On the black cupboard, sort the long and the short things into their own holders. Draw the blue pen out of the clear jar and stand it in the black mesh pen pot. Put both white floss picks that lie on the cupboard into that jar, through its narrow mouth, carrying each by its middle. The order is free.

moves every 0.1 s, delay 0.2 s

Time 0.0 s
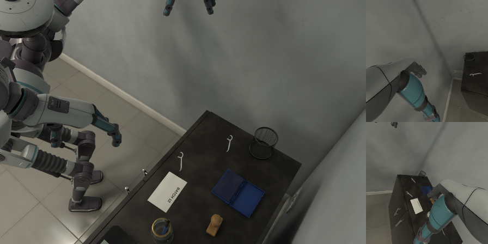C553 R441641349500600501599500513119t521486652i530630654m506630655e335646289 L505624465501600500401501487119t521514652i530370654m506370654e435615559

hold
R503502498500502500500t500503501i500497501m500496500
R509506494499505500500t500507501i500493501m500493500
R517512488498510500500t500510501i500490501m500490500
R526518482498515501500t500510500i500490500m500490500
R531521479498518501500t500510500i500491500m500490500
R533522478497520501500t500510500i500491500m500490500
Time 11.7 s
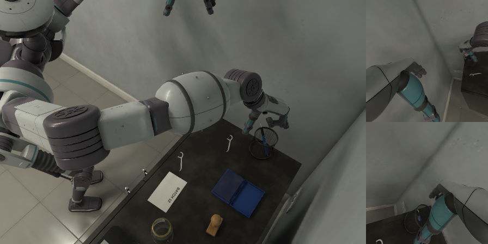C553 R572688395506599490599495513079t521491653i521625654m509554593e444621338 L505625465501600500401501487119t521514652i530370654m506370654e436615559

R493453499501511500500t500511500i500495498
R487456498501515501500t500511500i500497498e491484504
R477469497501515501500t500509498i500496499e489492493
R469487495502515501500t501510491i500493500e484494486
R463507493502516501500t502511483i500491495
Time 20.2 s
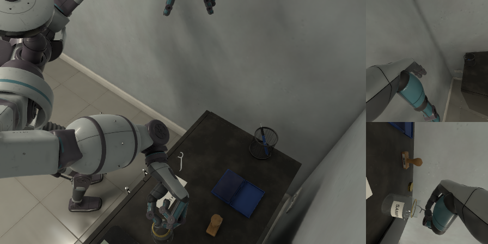C553 R486692311465542416589487457000t524547634i528565636m509556579e402606316 L505624465501600500401501487119t521514652i530370654m506370654e436615559

R500498500
Rt500498500i500502500m500500501
R500499500t500496500i499507500m500499506
R500498500t500493500i498510500m500498509
R500493502t501493500i499509500m500498509
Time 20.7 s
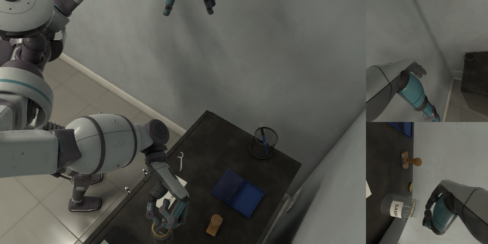C553 R486691311465542416589487457000t524544634i527569635m509556581e402605316 L505624465501600500401501487119t521514652i530370654m506370654e436615559

R501489506501500500500t500496500m500500507
R504491516504499499500t500499500m500500505
R506496527507497497500e501502498
R507502531512496496500e497508491
R507506529516495495500e492513486
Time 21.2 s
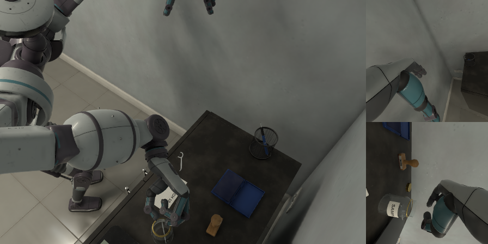C553 R487688316467546417590488457007t524538634i526577636m509554592e401604316 L505624465501600500401501487119t521514652i530370654m506370654e436615559

R506509527517495495500e489517482
R505509528518494495500
R505511528518494495500
R506511527518494495500
R507511526519494495500
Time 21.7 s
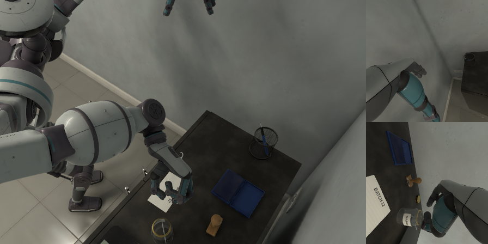C553 R491693334480572433593492464007t524539634i526577636m509554592e397612309 L505624465501600500401501487119t521514652i530370654m506370654e436615559

R506512526519494496500
R506513526519494496500
R506513527519494496500
R507512527519494497500
R506512526519494497500
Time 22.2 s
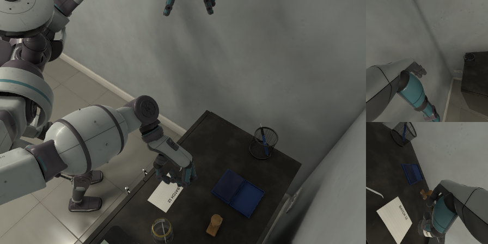C553 R495700349493591458596495472007t524539634i526577636m509554592e393625300 L505624465501600500401501487119t521514652i530370654m506370654e436615559

R507513526519495497500e496536483
R507513525519495498500
R506513523518494498500
R505512521516495498500
R504508515511497499500
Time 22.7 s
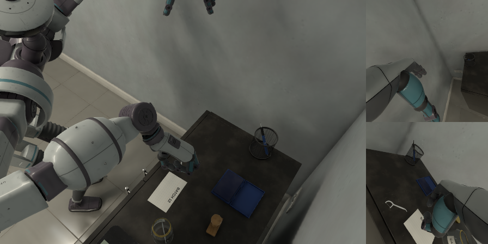C553 R498706363498599486598499480007t524539634i526577636m509554592e392641293 L505624465501600500401501487119t521514652i530370654m506370654e436615559

R503505509506498500500
R501502504503499500500
R500501501
hold
hold
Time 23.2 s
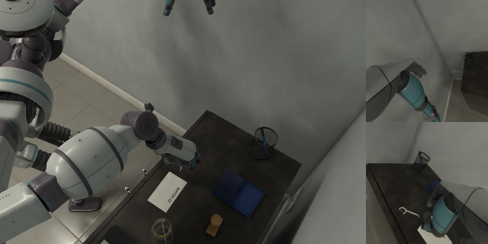C553 R500709369500600499599500484007t524539634i526577636m509554592e392645291 L505624465501600500401501487119t521514652i530370654m506370654e436615559

R500504505
R500509511
R500518519
R500526523
R500526518
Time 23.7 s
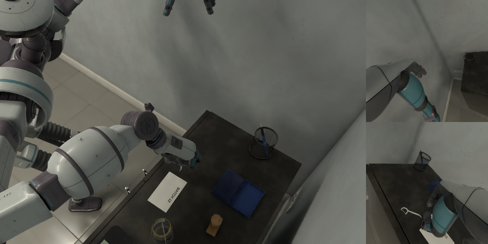C553 R500711372500600500599500484007t524539634i526577636m509554592e395641294 L505624465501600500401501487119t521514652i530370654m506370654e436615559

R500522509501499499500t500503500i500498500
R499515503t500506500i500495500
R499510500i500495500
R500504500t500504500i501495500
Rt500503500i501495500
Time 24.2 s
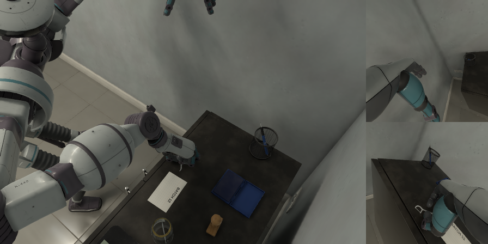C553 R500723378500600500599500485001t524543634i527574636m509554592e401639296 L505624465501600500401501487119t521514652i530370654m506370654e436615559

Rt500503499i500495500
Rt500504499i500496500
Rt500504500i500497501
Rt500504500i500498501
Rt500500499i500499500
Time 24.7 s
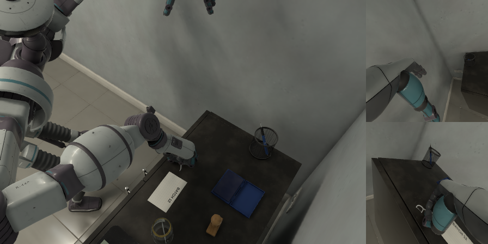C553 R500723379500600500599500485000t524548633i528567635m509554592e401639296 L505624465501600500401501487119t521514652i530370654m506370654e436615559

R500501499t501502498i501497498m500500498
R500498499t501504497i501496497m500499496
R500494499
R500489500m500500496
R500484500m500500496
